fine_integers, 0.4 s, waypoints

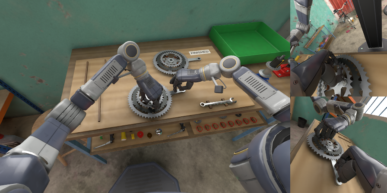R 457 -206 31, 5 34 -94, 37 87 34, 0, tips 21 44 81, 19 39 120, 6 44 74, -10 40 66, -23 39 60. L 391 -78 34, -6 -4 -100, 78 62 -7, 8, tips 19 -32 105, 17 -66 108, 6 -45 65, -10 -42 57, -21 -41 52. Base. Camera 100 -12 537, 55 -8 -83, -15 -99 0
45707,-20600,3064,-5941,-30125,-5503,0,2101,4380,8062,1894,3914,11978,621,4374,7431,-1040,4018,6649,-2257,3903,6007,39126,-7813,3422,-13501,-27962,941,772,1915,-3245,10533,1739,-6562,10797,646,-4473,6500,-1019,-4209,5738,-2136,-4072,5234,0,0,0

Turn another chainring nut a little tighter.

45716,-20621,2006,-5910,-30139,-5384,0,2097,4391,8068,1794,4103,12138,617,4373,7472,-1041,3991,6646,-2232,3902,6044,39397,-7715,3682,-13475,-27961,960,1377,1909,-2622,10657,1690,-6561,10790,648,-4471,6510,-1036,-4234,5742,-2126,-4074,5281,-9,-12,-1
